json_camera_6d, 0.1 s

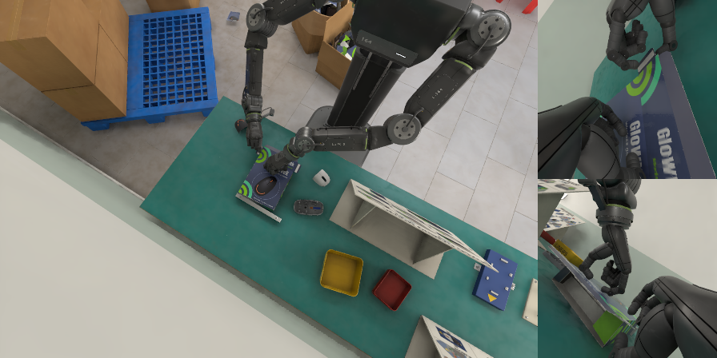R -37 -112 1036, 7 88 47, 6 47 -88, 15, tips 14 20 90, 14 59 91, 6 37 62, -8 34 55, -18 32 50. L 28 -30 1009, 2 61 79, 100 -5 2, 13, tips 14 -21 90, 14 -58 90, 6 -37 62, -8 -34 55, -18 -33 50. Base. Camera 1776, -1 -30 -95
{"right": {"position": [-0.037, -0.112, 1.036], "rotation": [0.996, -0.084, 0.018, 0.056, 0.472, -0.880], "gripper": 0.015, "thumb": [0.014, 0.020, 0.090], "index": [0.014, 0.059, 0.091], "middle": [0.006, 0.037, 0.062], "ring": [-0.008, 0.034, 0.055], "little": [-0.018, 0.032, 0.050]}, "left": {"position": [0.028, -0.030, 1.009], "rotation": [-0.052, -0.793, 0.607, 0.999, -0.051, 0.019], "gripper": 0.013, "thumb": [0.014, -0.021, 0.090], "index": [0.014, -0.058, 0.090], "middle": [0.006, -0.037, 0.062], "ring": [-0.008, -0.034, 0.055], "little": [-0.018, -0.033, 0.050]}, "base": [0.000, 0.000, 0.000]}

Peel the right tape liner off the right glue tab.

{"right": {"position": [-0.036, -0.112, 1.035], "rotation": [0.996, -0.084, 0.018, 0.056, 0.472, -0.880], "gripper": 0.015, "thumb": [0.014, 0.021, 0.090], "index": [0.014, 0.059, 0.091], "middle": [0.006, 0.037, 0.062], "ring": [-0.008, 0.034, 0.055], "little": [-0.017, 0.032, 0.049]}, "left": {"position": [0.030, -0.029, 1.012], "rotation": [-0.049, -0.793, 0.607, 0.999, -0.053, 0.011], "gripper": 0.013, "thumb": [0.014, -0.021, 0.091], "index": [0.014, -0.056, 0.091], "middle": [0.006, -0.037, 0.063], "ring": [-0.008, -0.034, 0.055], "little": [-0.018, -0.033, 0.049]}, "base": [0.000, 0.000, 0.000]}
